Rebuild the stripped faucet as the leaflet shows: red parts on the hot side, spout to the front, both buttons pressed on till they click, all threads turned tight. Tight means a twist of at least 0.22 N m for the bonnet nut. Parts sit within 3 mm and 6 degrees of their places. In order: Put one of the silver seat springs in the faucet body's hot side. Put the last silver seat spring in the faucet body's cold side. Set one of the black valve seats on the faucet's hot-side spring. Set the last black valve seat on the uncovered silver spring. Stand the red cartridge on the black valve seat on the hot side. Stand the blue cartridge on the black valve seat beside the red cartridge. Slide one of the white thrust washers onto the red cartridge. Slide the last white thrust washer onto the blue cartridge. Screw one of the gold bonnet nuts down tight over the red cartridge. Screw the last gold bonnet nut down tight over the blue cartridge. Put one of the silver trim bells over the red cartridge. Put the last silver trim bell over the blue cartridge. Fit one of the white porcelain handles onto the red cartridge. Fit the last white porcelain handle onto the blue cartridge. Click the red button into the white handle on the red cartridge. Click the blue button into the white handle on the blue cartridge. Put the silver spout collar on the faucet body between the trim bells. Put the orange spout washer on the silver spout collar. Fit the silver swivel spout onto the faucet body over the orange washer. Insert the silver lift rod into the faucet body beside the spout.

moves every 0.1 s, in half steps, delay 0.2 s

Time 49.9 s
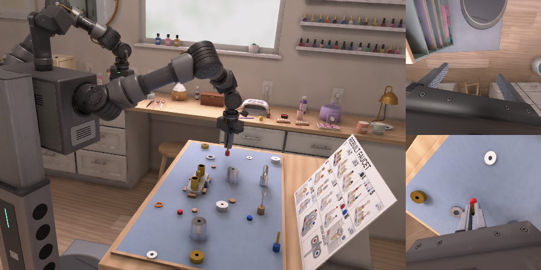C521 R532632564501600501579500439007e501535515 L406600632500600500411500545110e345504616

R444474410
R443476412
R441476410
R441474410
R443476412
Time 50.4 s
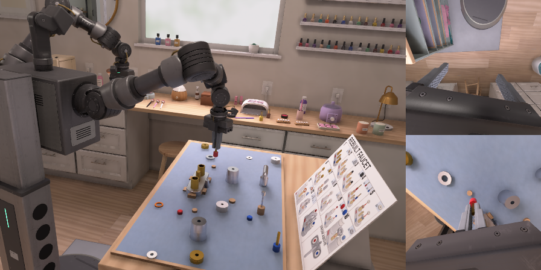C521 R517624540501600501579500439007e494534486 L406600632500600500411500545110e345504616

R449482417
R461498439
R476512461
R489514482
hold
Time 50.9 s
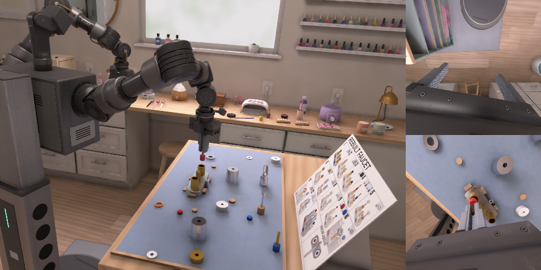C521 R505622521500600501579500439007e483532468 L406600631500600500411500545110e345504616

hold
R500500500
hold
hold
R503512503
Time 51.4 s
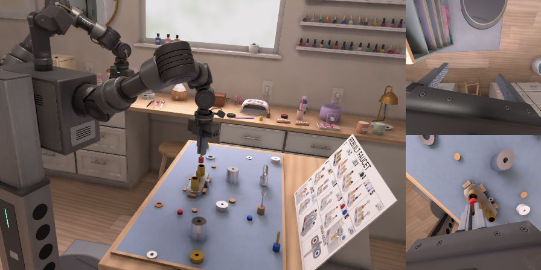C521 R505622521500600500579500439007e483532468 L406600631500600500411500545110e345504616

R505520507
R503520506
R501516501
R500512500
R499510499
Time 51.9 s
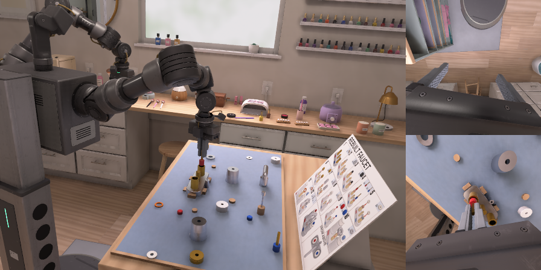C521 R506625522500600500579500439007e485535469 L407600632500600500411500545110e345504616

hold
hold
hold
R499514501
R499526501
R500526500
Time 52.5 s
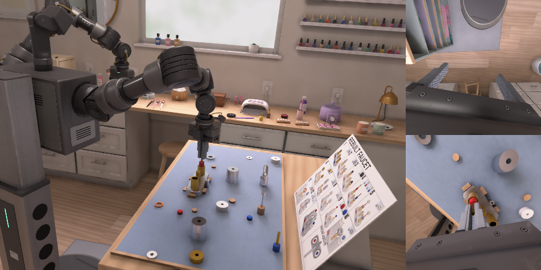C521 R506627522500600500579500439007e486536469 L406600631500600500411500545110e345504616

R500518500
hold
hold
hold
hold
